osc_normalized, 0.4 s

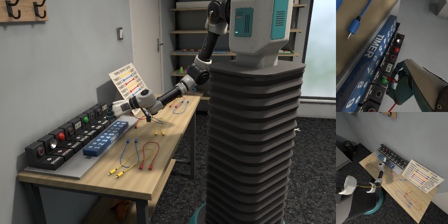R 462 -502 830, 30 -86 -42, 94 33 0, 1, tips 19 35 106, 20 57 107, 6 45 62, -11 43 55, -22 42 51. Base. Camera 957 726 1307, -54 -77 -34, -81 58 -3

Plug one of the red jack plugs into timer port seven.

[0.006, -0.010, -0.174, 0.011, -0.020, 0.002, 1.00, 0.000, 0.000, 0.000, 0.000, 0.000, 0.000, 0.000, 0.000, 0.000, 0.000, 0.000, 0.000, 0.000, 0.000, 0.000, 0.000, 0.000, 0.000]
